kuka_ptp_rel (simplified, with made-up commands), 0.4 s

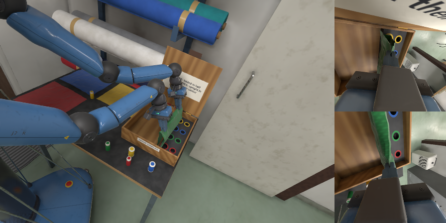R joints -36 42 61 -22 -95 -20, 624 81 160, 32 -23 -92, 74 -55 39, 2. L joints 7 44 56 16 -83 46, 744 240 160, 31 -24 -92, 73 -55 39, 2. Torso joints 715. Base. Camera 400 -407 753, 30 68 -67, 95 -20 22

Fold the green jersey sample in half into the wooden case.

R: PTP_REL {A1 -1.12, A2 -1.01, A3 -2.25, A4 1.21, A5 2.05, A6 2.33}
R: GRIP(0.0)
L: PTP_REL {A1 1.01, A2 -2.41, A3 0.25, A4 -0.30, A5 1.10, A6 -1.70}
L: GRIP(0.0)
